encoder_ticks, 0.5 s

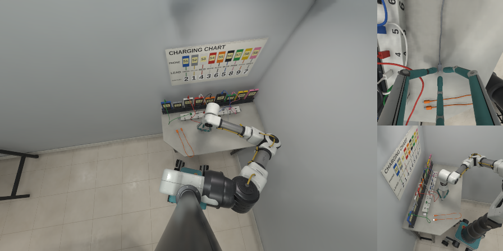R joints 58 35 -77 124 68 -94 -92, 424 -27 44, -5 9 -99, -100 4 6, 19, tips 0 -16 199, 14 8 199, -14 8 199. Torso joints 428. Base. Camera 38 5 1077, 35 7 -93, 20 -98 0
2712,2442,1170,3464,2822,975,999,19,0,-16,199,14,8,199,-14,8,199,428,0,0,2048

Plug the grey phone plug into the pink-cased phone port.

2684,2441,1143,3440,2774,1009,973,19,0,-16,199,13,7,199,-14,8,199,428,0,0,2048
